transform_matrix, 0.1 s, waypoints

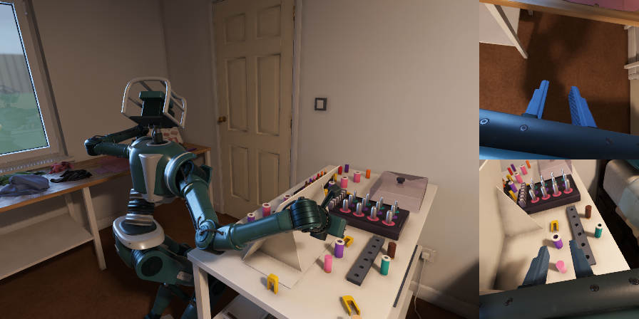R 226 -732 189, 84 14 -53, 15 -99 -1, 33. L 145 649 139, -2 50 -86, 100 4 0, 33. Base. Camera -393 -1085 603, 60 75 -30, 78 -63 -3
right matrix: 0.527 0.153 0.836 0.226 0.073 -0.988 0.135 -0.732 0.847 -0.010 -0.532 0.189; gripper: 0.033
left matrix: -0.037 0.999 -0.019 0.145 0.862 0.042 0.505 0.649 0.505 0.002 -0.863 0.139; gripper: 0.033
base: 0.000 0.000 0.000

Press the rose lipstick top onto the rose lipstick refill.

right matrix: 0.650 0.218 0.728 0.254 0.150 -0.976 0.159 -0.712 0.745 0.006 -0.667 0.090
left matrix: -0.038 0.999 -0.019 0.144 0.862 0.042 0.505 0.648 0.505 0.003 -0.863 0.139
